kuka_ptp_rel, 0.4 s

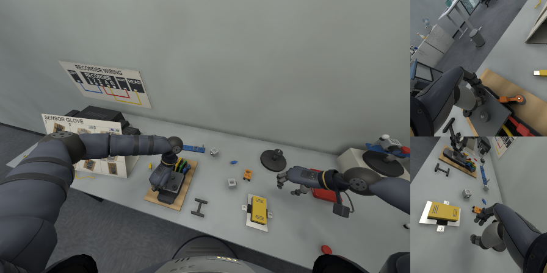R joints 61 97 -93 127 92 -28 -30, 341 -330 143, 0 0 -100, 64 77 -1, 30, tips 15 24 125, 24 70 125, 7 70 125, -10 40 66, -21 39 60. L joints 74 31 -108 94 91 -98 -153, 397 199 66, 0 -1 -100, 77 -64 0, 17, tips 15 -30 124, 24 -62 125, 6 -63 125, -10 -43 56, -22 -41 51. Torso joints 799. Base. Head 0 48. Camera 130 -1 689, 67 0 -74, 0 -100 0

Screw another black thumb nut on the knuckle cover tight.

R: PTP_REL {A1 -0.01, A2 0.00, A3 -0.03, A4 -0.11, A5 0.24, A6 0.03, A7 -0.27}
R: GRIP(30.4)
L: PTP_REL {A1 0.21, A2 -0.72, A3 -0.71, A4 1.03, A5 -2.22, A6 -0.94, A7 -2.74}
L: GRIP(2.6)
L: SET_thumb({thumb_x -1.8, thumb_y 3.5, thumb_z 1.4})
L: SET_index({index_x -0.1, index_y -1.4, index_z 0.9})
L: SET_middle({middle_x 0.6, middle_y -1.5, middle_z 1.0})
